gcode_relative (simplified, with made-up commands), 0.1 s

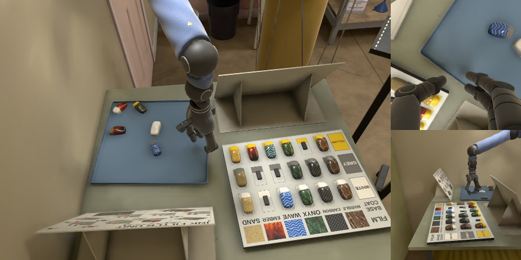R 769 -534 82, -3 -1 -100, -85 -53 3, 40, tips 0 -32 177, 15 30 178, -15 31 178. Base. Camera 1342 -519 886, -61 -4 -79, 2 100 -6

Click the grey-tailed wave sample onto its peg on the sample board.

G91 G1 X-2.7 Y-14.2 Z0.1 A-0.1 B-0.3 C-7.0 S40.7
